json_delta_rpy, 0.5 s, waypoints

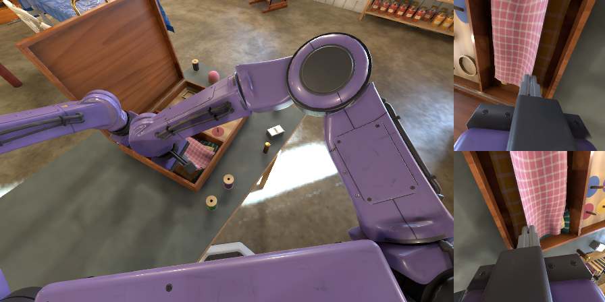R 426 92 64, 21 -16 -96, 78 -57 27, 2. L 515 213 64, 21 -16 -96, -78 57 -27, 2. Base. Camera 119 -8 583, 53 -7 -84, -12 -99 0

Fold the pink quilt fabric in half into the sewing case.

{"right": {"position": {"x": -11.7, "y": 7.7, "z": -12.5}, "rotation": {"roll": -1.3, "pitch": -2.4, "yaw": 0.0}, "grip": 0.03}, "left": {"position": {"x": -11.8, "y": 8.0, "z": -11.8}, "rotation": {"roll": -1.4, "pitch": -2.3, "yaw": 0.1}, "grip": 0.03}}
